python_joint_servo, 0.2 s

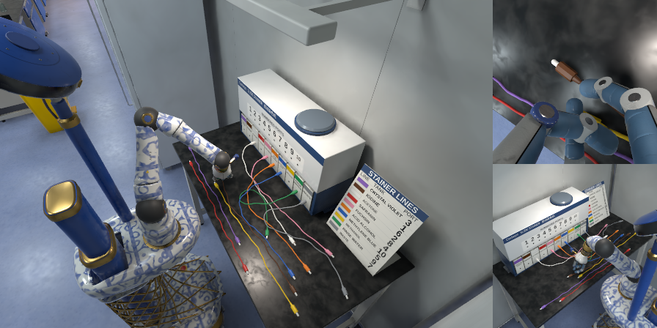R joints -70 38 -74 133 -99 -65 -131, 416 165 888, 13 48 -87, -23 -84 -49, 22, tips 0 29 103, 12 7 146, -12 6 146. Torso joints 481. Base. Camera 114 -739 1892, 31 64 -70, 88 -47 -3
arm.servo_j([-1.222, 0.659, -1.297, 2.313, -1.725, -1.141, -2.288])
arm.gripper.move(0.022)
arm.move_thumb(0.000, 0.029, 0.103)
arm.move_index(0.012, 0.007, 0.146)
arm.move_middle(-0.012, 0.006, 0.146)
torso.move(0.481)
base.move(0.000, 0.000, 0.000)

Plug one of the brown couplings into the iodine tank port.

arm.servo_j([-1.185, 0.689, -1.241, 2.314, -1.681, -1.147, -2.353])
arm.gripper.move(0.021)
arm.move_thumb(0.000, 0.029, 0.102)
arm.move_middle(-0.013, 0.007, 0.147)
